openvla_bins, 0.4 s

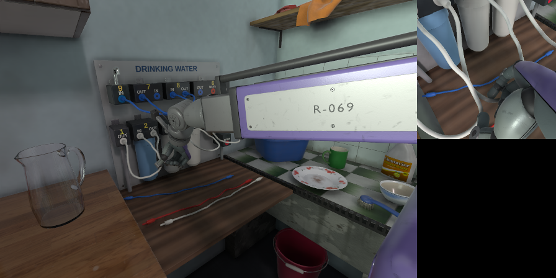R -152 94 649, -57 81 17, 33 4 94, 9, tips 18 28 104, 17 68 105, 6 36 87, -9 32 79, -18 32 70. Base. Camera 462, -3 -95 -31

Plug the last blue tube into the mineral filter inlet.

71 172 155 173 112 87 23 128 128 128 128 128 128 128 128 128 128 128 128 128 128 128 128 128 128
